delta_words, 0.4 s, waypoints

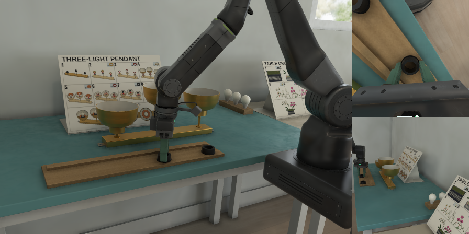R -13 387 890, 0 100 0, -5 0 -100, 42. Base. Camera 416, 2 29 96, 100 -6 0

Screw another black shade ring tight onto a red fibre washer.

R up 2 away 1 tipaway 0 close 5 B500500500
